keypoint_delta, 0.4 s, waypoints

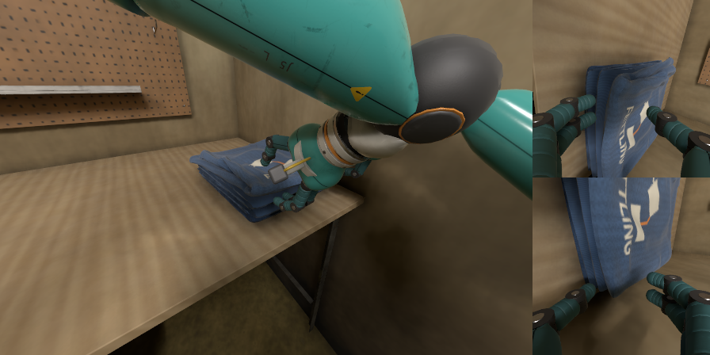R 165 157 420, -37 63 68, -41 -77 49, 60, tips 0 -39 146, 12 38 147, -12 38 147. L 17 156 296, -44 64 63, -42 -77 49, 60, tips 0 39 145, 12 -38 146, -12 -38 147. Base. Head -6 27. Camera 269, 0 46 89, 100 0 0

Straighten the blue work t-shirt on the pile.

R521460475497497502501504497t500500500i500500500m500500500 L521460474500497504503503499t500500500i500500500m500501500 B500500500 E501500
